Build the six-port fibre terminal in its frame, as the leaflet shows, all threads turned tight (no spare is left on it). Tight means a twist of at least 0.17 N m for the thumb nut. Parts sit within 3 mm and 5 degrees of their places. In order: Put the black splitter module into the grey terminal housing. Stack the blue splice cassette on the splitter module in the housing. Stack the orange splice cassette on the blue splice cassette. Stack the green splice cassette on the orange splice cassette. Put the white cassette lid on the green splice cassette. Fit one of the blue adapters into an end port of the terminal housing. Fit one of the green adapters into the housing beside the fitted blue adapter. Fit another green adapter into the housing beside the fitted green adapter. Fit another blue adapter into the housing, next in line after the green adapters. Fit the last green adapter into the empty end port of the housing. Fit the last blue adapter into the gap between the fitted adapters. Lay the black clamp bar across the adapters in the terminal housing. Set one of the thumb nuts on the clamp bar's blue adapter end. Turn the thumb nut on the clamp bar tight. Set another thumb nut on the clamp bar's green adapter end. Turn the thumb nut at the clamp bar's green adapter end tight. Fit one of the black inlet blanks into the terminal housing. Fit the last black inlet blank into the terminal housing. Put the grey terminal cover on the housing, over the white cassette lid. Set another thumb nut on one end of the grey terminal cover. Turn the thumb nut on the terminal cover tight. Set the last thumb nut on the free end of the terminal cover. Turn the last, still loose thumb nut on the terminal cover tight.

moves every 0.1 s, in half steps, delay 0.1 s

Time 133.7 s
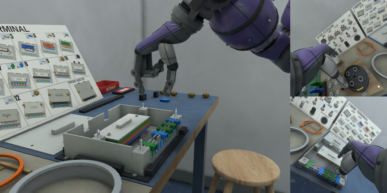C514 R504529380499600500409500541025t515519625i515575626m506543574r490540566e586509406 L446497287500600500591500458096t515512623i521394624m504394625r487393622e512440215

R517524618
R516524616e557446563
R516526616
R517524615500498500500
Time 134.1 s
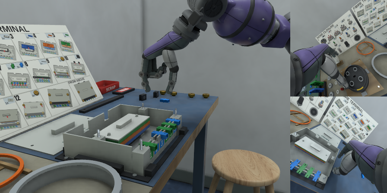C514 R507534404500600500409500541025t515519625i515575626m506543574r490540566e599500420 L446497287500600500591500458096t515512623i521394624m504394625r487393622e512440215

R518524613
R517524615
R516524616
R517524618
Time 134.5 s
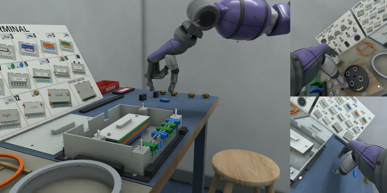C514 R510539427500600499408500540025t515519625i515575626m506543574r490540566e607490429 L446497287500600500591500458096t515512623i521394624m504394625r487393622e512440215

R516524614
R516528614
R516532614
R515536590
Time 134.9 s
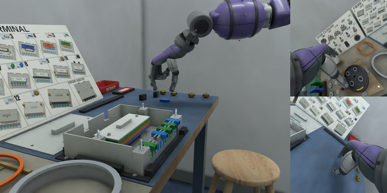C514 R513544451500600499409500540025t515519625i515575626m506543574r490540566e609482434 L446497287500600500591500458096t515512623i521394624m504394625r487393622e512440215

R510540557503500500500
R504536527
hold
hold
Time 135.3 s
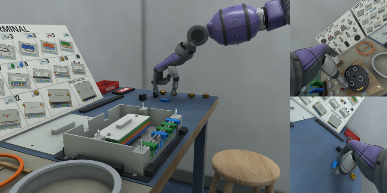C514 R515552465500600500408500540025t515519625i515575626m506543574r490540566e606483434 L446497287500600500591500458096t515512623i521394624m504394625r487393622e511440215

hold
hold
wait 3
R502502501t500498500i500502500
R502504501
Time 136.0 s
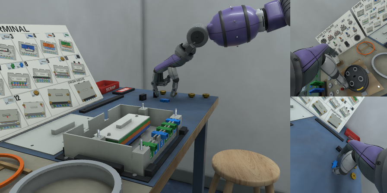C514 R515552465500600500408500540025t515519625i515575626m506543574r490540566e606483434 L446497287500600500591500458096t515512623i521394624m504394625r487393622e511440215

R500508500
R500510497
R500512500
R500512500
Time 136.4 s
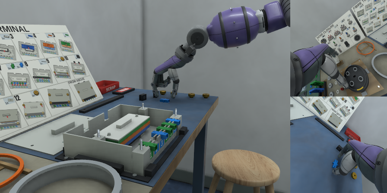C514 R515553465500600500408500540027t515517625i515577626m506543574r490540566e605484434 L446497287500600500591500458096t515512623i521394624m504394625r487393622e511440215

R500510500
R500508500
R500508500
R500506500
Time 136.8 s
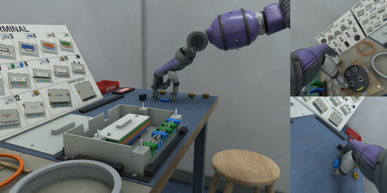C514 R515555465500600500408500540028t515517625i515577626m506543574r490540566e605485433 L446497287500600500591500458096t515512623i521394624m504394625r487393622e511440215

R500506500
R500506500
R500506500
hold
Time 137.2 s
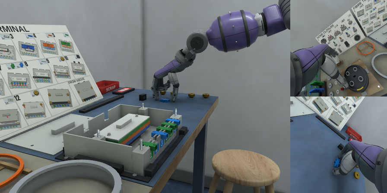C514 R515557465500600500408500540027t515517625i515576626m506543574r490540566e605485433 L446497287500600500591500458096t515512623i521394624m504394625r487393622e511440215

R500500500
Ri499500499
Ri499500499
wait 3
R500502500
Rt500503500i500498501
R500502500t500505500i500496501
Ri500495500
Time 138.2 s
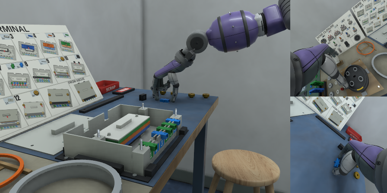C514 R515557465500600500408500540027t515517625i515576625m506543574r490540566e604485433 L446497287500600500591500458096t515512623i521394624m504394625r487393622e511440215

Rt500505500i500493500
Rt500504500
Rt500505500i501493500
Rt500505500i501492500
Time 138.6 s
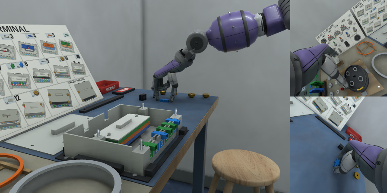C514 R515557465500600501408500540019t515524625i514572626m506543574r490540566e604485433 L446497287500600500591500458096t515512623i521394624m504394625r487393622e511440215

Rt500505500i501491500
Rt500502499i500494498
Rt500506498i501490497m500500498r500500498
R503502500t501510497i502488496m500500497r500500497
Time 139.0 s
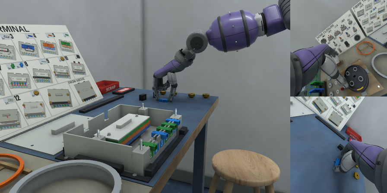C514 R515556465500600501408499540016t515526625i515570627m506543574r490540566e604485433 L446497287500600500591500458096t515512623i521394624m504394625r487393622e511440215

R501486498i502490498m500500497r500500497
R501466498m500500497r500500497
R498438490m500500497r500500497
R496424476m500500497r500500497
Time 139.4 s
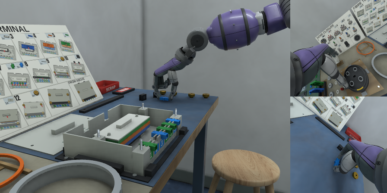C514 R515554465500600500409500540015t515526624i516568626m506543571r490540562e606484433 L446497287500600500591500458096t515512623i521394624m504394625r487393622e511440215

R492428444
R489446413m500500497r500501497
R487468393
R485482389m500500497r500501498
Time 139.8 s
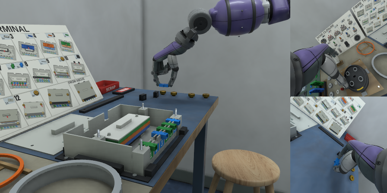C514 R514540454500600501409500540015t515526624i516568626m506543567r490541559e610480435 L446497287500600500591500458096t515512623i521394624m504394625r487393622e511440215

R486490385
R487492383m500501498r500501499
R486494385
R484494384
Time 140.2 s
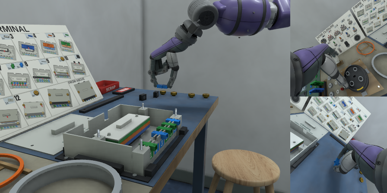C514 R511537432500600501409500541015t515526624i516568626m506544564r490542557e609487430 L446497287500600500591500458096t515512623i521394624m504394625r487393622e511440215

R484494384
R484494386500502500500
R484494386
R486494385
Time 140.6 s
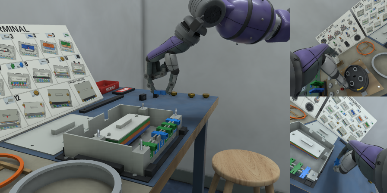C514 R508536408500600501409500541015t515526624i516568626m506544563r490542556e602498421 L446497287500600500591500458096t515512623i521394624m504394625r487393622e511440215

R486494385
R486496388e448540437
R486500385e448538431
R485506389e455532429
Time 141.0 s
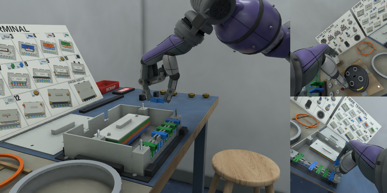C514 R506535384500600501409500542015t515526624i516568626m506544563r490542556e592509408 L446497287500600500591500458096t515512623i521394624m504394625r487393622e511440215

R487526402e469528433
R491540426e487518450
R496550458498500499500
R497540485t502510498m500501499r500501499
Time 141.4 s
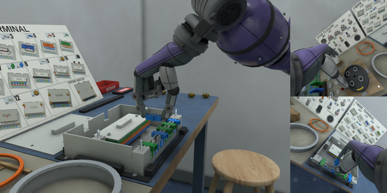C514 R503539365500600501409500542015t515526624i516568626m506544563r490542556e585514395 L446497287500600500591500458096t515512623i521394624m504394625r487393622e511440215

R501526498
R502510501
hold
hold
